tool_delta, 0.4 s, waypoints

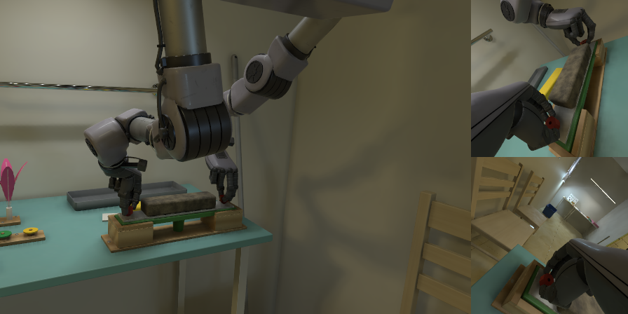R -8 337 1081, -1 100 -8, 52 -6 -85, 20, tips 15 29 124, 22 64 125, 5 64 125, -12 42 56, -28 40 50. L -246 337 930, -5 100 7, -13 7 -99, 21, tips 15 -28 125, 22 -64 126, 5 -64 126, -12 -43 56, -28 -40 51. Base. Camera 431, 1 20 98, 100 -7 0

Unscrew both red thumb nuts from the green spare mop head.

R499501490502497547507t500496500i501504500m500505500r500500501l500499501 L500499491502504547507t500504500i501495500m500494500r500500501l500500501 B500500500
